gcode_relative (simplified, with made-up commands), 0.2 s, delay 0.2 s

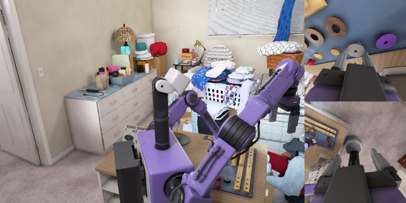R 498 -132 1338, 0 0 -100, 0 -100 0, 94. L 478 410 832, -10 23 -97, -92 -40 0, 49. Base. Camera -139 -860 1770, 17 92 -34, 98 -20 -6

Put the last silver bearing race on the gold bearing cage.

T2 G91 G1 X-14.8 Y43.2 Z13.4 A0.0 B0.0 C0.0 S40.3
